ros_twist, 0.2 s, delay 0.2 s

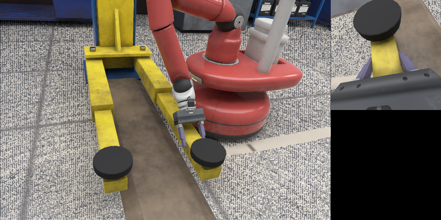R 305 312 123, 0 72 -69, 100 0 0, 68. Camera 671 885 686, -32 -77 -55, -94 32 9

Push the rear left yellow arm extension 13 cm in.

twist: {linear: {x: -0.001, y: -0.153, z: 0.001}, angular: {x: 0.02, y: 0.00, z: 0.00}}
gripper: {position: 0.058}
